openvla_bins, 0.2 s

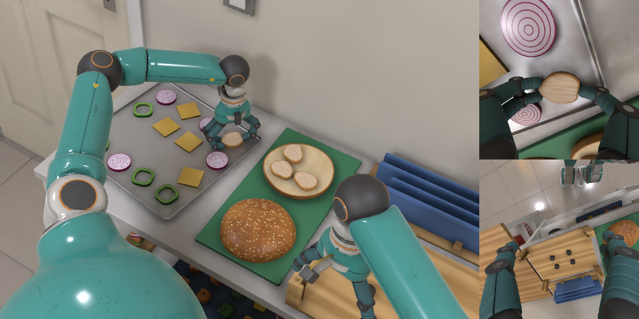R 151 211 1011, -4 67 74, -63 -59 50, 126, tips 0 -75 146, 12 74 147, -12 74 147. L -20 -44 1606, -3 67 75, 94 -23 24, 49, tips 0 35 132, 12 -31 130, -12 -30 130. Base. Camera 1168, 4 -67 -74

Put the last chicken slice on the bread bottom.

128 128 128 128 128 128 255 128 128 128 128 128 128 128 128 128 129 126 125 128 128 128 67 128 128 128 128 128 128 128 128 128 128 128 128
